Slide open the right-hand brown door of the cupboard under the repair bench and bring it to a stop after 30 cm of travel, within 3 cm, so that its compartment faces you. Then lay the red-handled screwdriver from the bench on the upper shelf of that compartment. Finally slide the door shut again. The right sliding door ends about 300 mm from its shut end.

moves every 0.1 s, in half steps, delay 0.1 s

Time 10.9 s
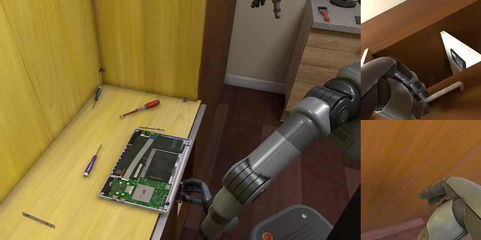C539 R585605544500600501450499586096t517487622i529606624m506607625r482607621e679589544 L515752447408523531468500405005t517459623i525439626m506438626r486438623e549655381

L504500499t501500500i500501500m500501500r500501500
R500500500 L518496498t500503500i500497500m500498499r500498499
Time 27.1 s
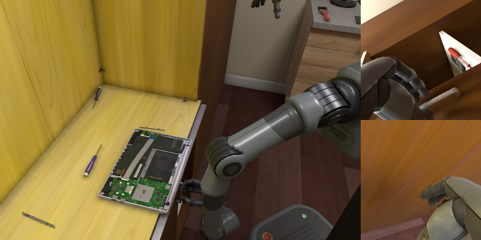C539 R585605544500600501450499587096t517487622i529606624m506607625r482607621e679588544 L515755449407520531468500405019t517471624i525435625m506436625r486437621e539657404

Lt500495500i500505500m500505500r501506500
Lt500495500i500505500m500505500
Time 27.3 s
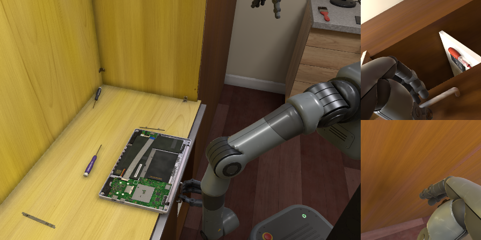C539 R585605544500600501450499587096t517487622i529606624m506607625r482607621e679588544 L515755449407520531468500405013t517468624i525438625m506439625r486441621e539657404

L502498502t500495500i499505500m500506500r500505500
L504498507t500499500i499506500m500506500r500505500
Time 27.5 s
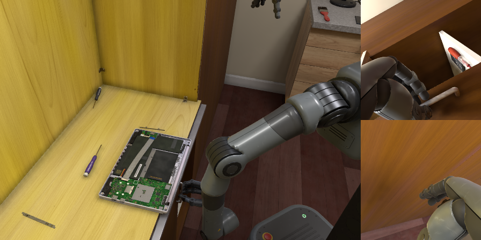C539 R585605544500600501450499586096t517487622i529606624m506607625r482607621e679588544 L515755449407520531468500405008t517466624i525441625m506442625r487444621e539657404

L503500514i499506500m500506500r500501499
L506500527t500495499i500503500m500501500r500501499
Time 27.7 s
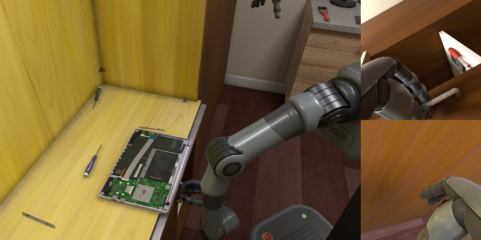C539 R585605544500600501450499586096t517487622i529606624m506607625r482607621e679588544 L515755450407520531468500405007t517468625i524444625m506446625r487446621e539657404

L509498541t501484496i500504498m500501499r500502499
L513498561t503472491i499507496m500503497r500502499
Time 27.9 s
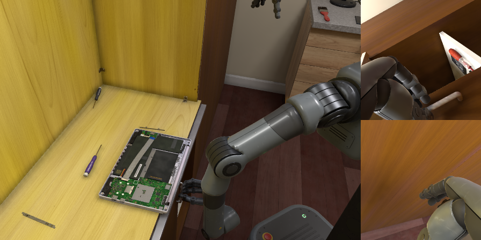C539 R585605543500600501450499586096t517487622i529606624m506607625r482607621e679588544 L516755452407520531469500405011t516474626i524447625m506447625r487446621e539657404

L517498582t504463487i499510494m500505496r500502499
L523498599i499507496r500502499
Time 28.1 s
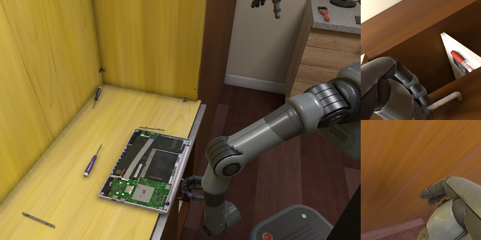C539 R585605543500600501450499586096t517487622i529606624m506607625r482607621e679588544 L518755460407520531469500405001t516467625i524452622m506448623r487448620e539658407

L525498607t503471489m500504498
L525498609t503476491i500502499e502518551
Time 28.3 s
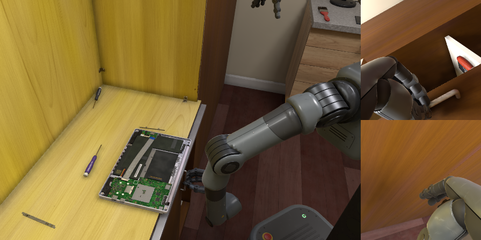C539 R586605544500600501450499587096t517487622i529606624m506607625r482607621e679588544 L520755468407520531469500405000t516467624i524453621m506448623r487448620e539659409

L525498611t503481494i500499501m500503499r500501500
L524498612t502486496i500496502m500501500
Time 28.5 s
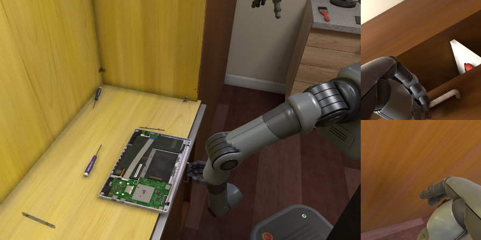C539 R586605543500600501450499587096t517487622i529606624m506607625r482607621e679588544 L523755479407520531469500405000t516467624i524453621m506448623r487448620e540661414

L523498610t502489497i500495502r500500501
L522498606
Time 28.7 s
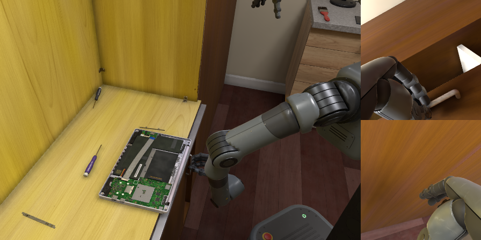C539 R586605543500600501450499587096t517487622i529606624m506607625r482607621e679588544 L527755492407520531469500405003t516468625i524449623m506448624r487448620e541665421

L522498604500502500500t502487497i500500501r500501500
L520498594t502485497i500501500
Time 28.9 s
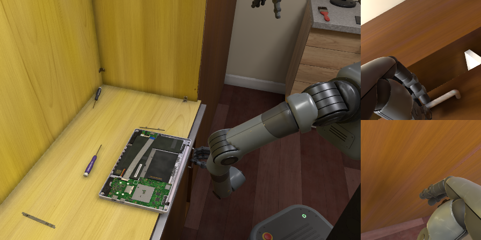C539 R586605543500600501450499587096t517487622i529606624m506607625r482607621e679588544 L529755500407519531469500405004t516469625i524448623m506448624r487447621e542666423

L517496582t502484496i500502499
L512498569t503483495i500502499e515510542
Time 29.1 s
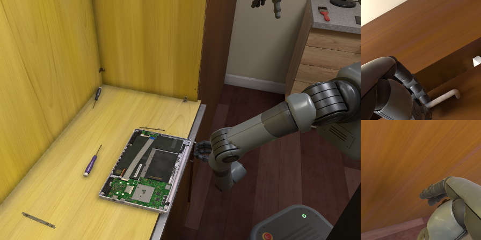C539 R586605543500600501450499587096t517487622i529606624m506607625r482607621e679588544 L531755509407519531468500405004t516468625i524448624m506448624r487448621e544669428

L510498557t503482495m500502499r500502499
L505498544t503481494i500502499
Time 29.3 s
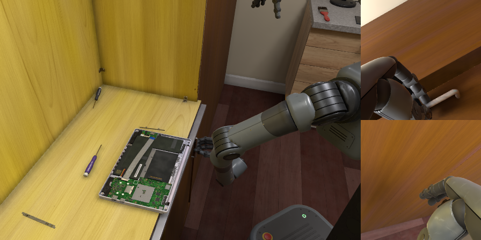C539 R586605543500600501450499587096t517487622i529606624m506607625r482607621e679588544 L533755516407519531468500405003t516467625i524448623m506447624r487447621e547670434

L503498534i500503499m500504498
L501498526t503480494i500504499
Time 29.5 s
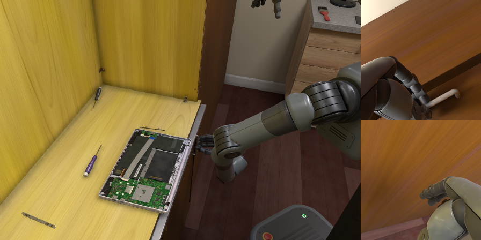C539 R586605543500600501450499586096t517487622i529606624m506607625r482607621e679588544 L534755518407520531468500405003t516467625i524449623m506448624r487448621e547671435

L498498521t503479493i500504498
L497498517t503478493m500504498
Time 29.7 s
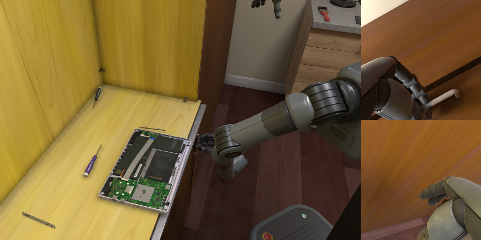C539 R585605543500600501450499586096t517487622i529606624m506607625r482607621e679588544 L534755520407520531468500405003t516467625i524449623m506448624r487448621e548671436

L497498515t503477492i500505498
L497498513t504476491m500505497
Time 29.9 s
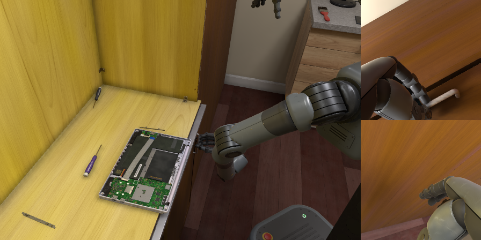C539 R586605543500600501450499586096t517487622i529606624m506607625r482607621e679588544 L534755520407520531468500405002t516467625i524449623m506448624r487448621e548671436

L497498513t504475491r500503499
L497498513t504474491i500506497
